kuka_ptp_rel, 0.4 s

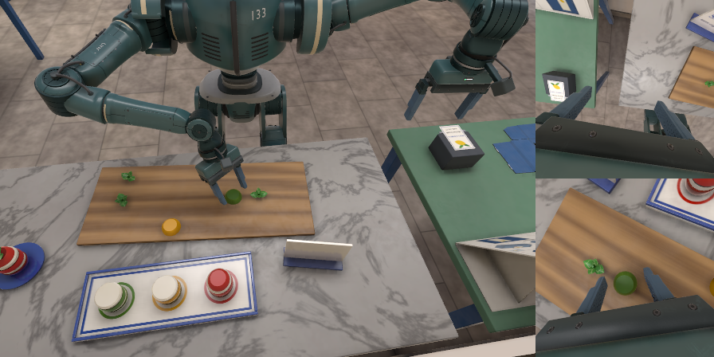R joints 87 31 -102 114 -117 61 49, 440 -23 917, 31 28 -91, 67 -74 0, 64. L joints -18 114 29 94 114 -97 15, 399 448 1149, 0 0 -100, 0 -100 0, 110. Torso joints 411. Base. Camera 870 27 1585, -57 6 -82, 6 100 3

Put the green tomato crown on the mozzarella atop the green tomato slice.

R: PTP_REL {A1 -1.72, A2 0.18, A3 -1.00, A4 1.56, A5 -3.27, A6 -0.52, A7 1.17}
L: PTP_REL {A1 0.06, A2 -0.02, A3 0.00, A4 0.06, A5 -0.01, A6 -0.03, A7 0.05}
